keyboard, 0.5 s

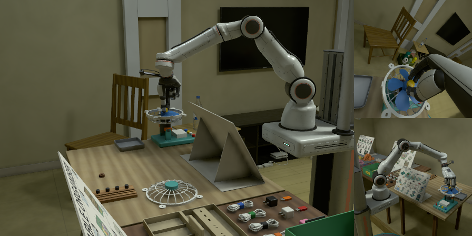R -69 438 1856, -1 100 5, 9 -5 99, 22, tips 22 45 176, 33 89 177, 9 89 178, -14 61 79, -31 59 72. Base. Camera 631, 0 26 97, 100 1 0

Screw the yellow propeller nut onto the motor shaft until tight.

> w1 e38 x15
